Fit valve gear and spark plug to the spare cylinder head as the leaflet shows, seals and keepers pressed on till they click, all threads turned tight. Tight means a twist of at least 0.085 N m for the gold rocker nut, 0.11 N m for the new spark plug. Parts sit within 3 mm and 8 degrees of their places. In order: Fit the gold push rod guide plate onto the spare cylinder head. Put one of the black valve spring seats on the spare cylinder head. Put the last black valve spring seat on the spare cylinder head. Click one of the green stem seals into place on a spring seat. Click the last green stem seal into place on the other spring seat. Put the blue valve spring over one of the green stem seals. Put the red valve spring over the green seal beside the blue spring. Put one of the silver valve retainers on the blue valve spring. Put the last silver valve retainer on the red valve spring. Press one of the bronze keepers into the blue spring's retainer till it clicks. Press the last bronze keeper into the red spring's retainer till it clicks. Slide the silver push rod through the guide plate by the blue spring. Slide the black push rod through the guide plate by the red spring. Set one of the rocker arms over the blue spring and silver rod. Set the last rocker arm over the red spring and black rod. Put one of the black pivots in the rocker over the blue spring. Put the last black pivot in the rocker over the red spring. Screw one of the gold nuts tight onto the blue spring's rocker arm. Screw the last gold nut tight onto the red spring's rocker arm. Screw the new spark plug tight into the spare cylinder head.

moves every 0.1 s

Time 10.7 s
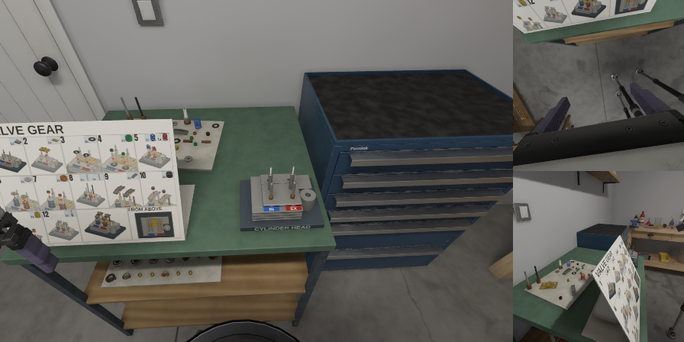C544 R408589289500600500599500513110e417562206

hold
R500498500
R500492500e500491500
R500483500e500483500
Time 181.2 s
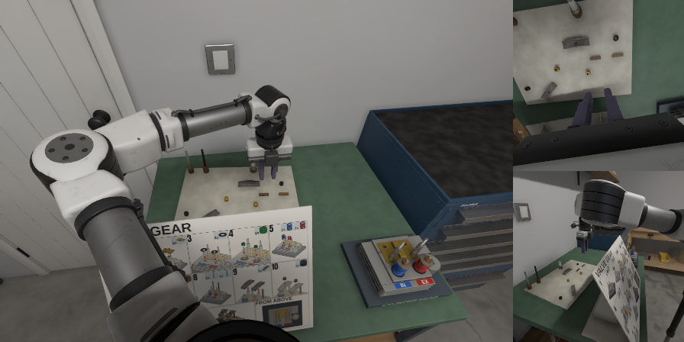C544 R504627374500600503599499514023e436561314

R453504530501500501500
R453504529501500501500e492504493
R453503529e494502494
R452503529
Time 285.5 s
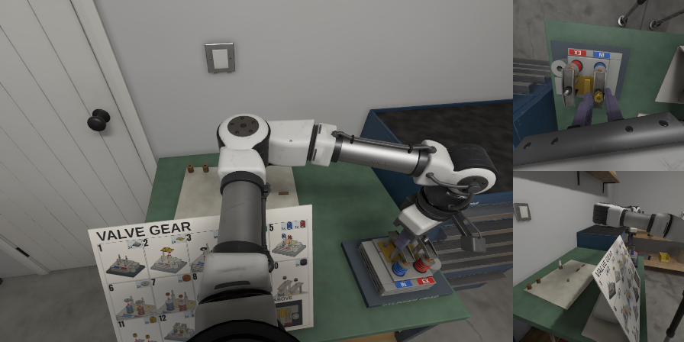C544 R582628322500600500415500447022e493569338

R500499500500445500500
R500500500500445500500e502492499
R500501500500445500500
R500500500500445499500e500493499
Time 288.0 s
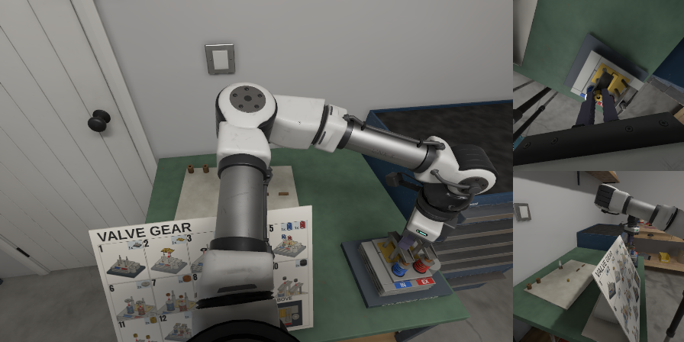C544 R582628322500600500562500578014e494554335

hold
R500500500500502500500
R500500500500515501500
R500500500500530501500e500505502
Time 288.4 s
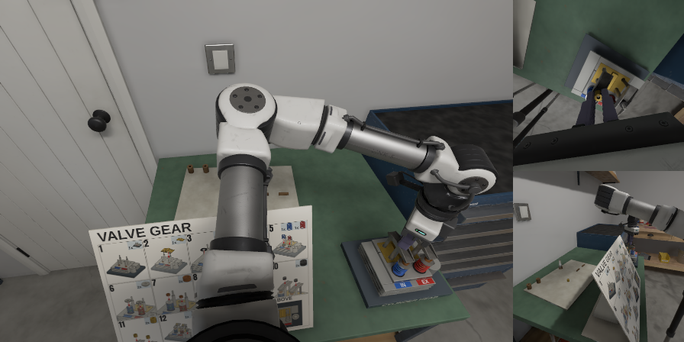C544 R582628322500600500569500572013e494555335

R500500500500542500500
R500501500500549500500e499509502
R500501500500552500500
R500501500500552501500e499508502
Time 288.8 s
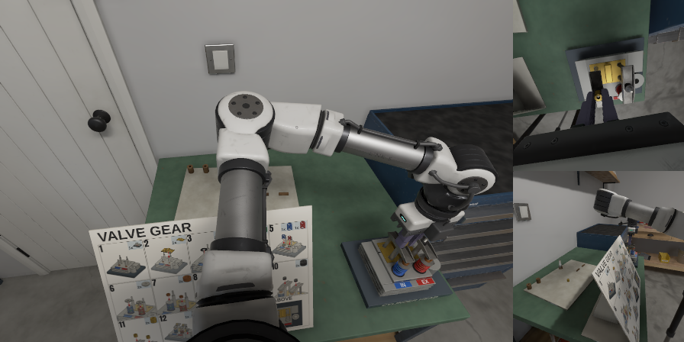C544 R582628322500600500599500511013e493558336

R500501500500552501500
R500501500500553501500
R500501500500553500500e499509502
R500501500500552500500
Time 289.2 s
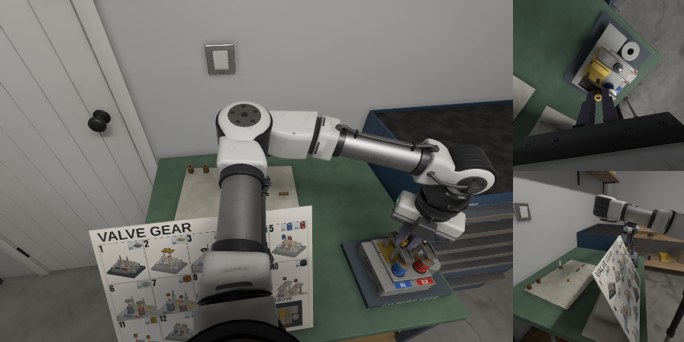C544 R582628322500600500578500438013e493563337

R500501500500552500500e500507501
R500501500500553500500
R501501500500553500500e500507501
R501501500501552500500
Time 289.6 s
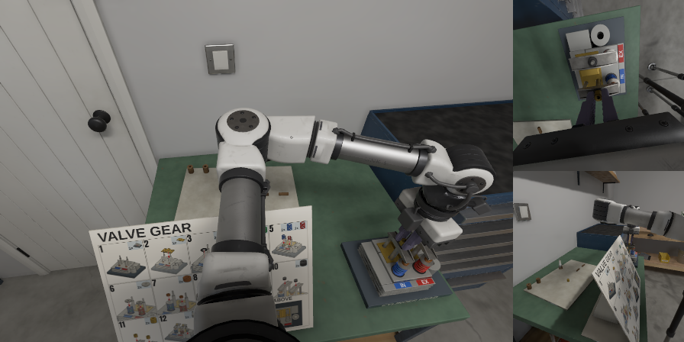C544 R582628322500600500511500401013e493566338

R501501500501552500500e500506501
R501501500500553501500
R500501500500553501500e500506501
R500501499500553500500
